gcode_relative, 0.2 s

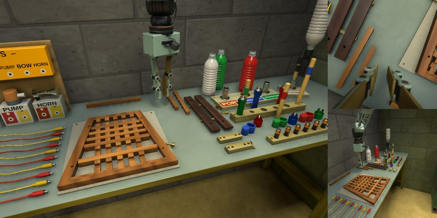R 886 -550 76, -1 1 -100, -33 94 2, 26. Base. Camera 152 -356 429, 84 -23 -50, -27 -96 -2

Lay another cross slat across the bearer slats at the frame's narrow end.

G91 G1 X16.0 Y-24.9 Z-1.6 A0.0 B-0.3 C-8.2 S25.8
